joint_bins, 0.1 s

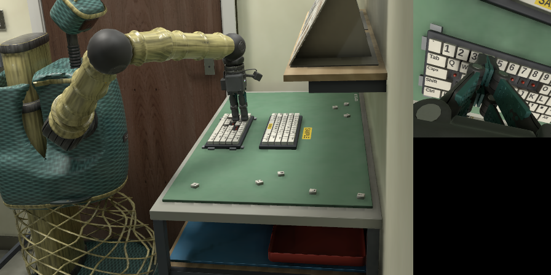R joints 140 40 55 113 -59 -77 63, 645 -151 47, 6 0 -100, -8 -100 0, 0. Torso joints 359. Base. Camera 805 -1936 600, -14 93 -33, 99 13 -7

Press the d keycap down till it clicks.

132 127 129 126 132 125 126 1 128 128 128 128
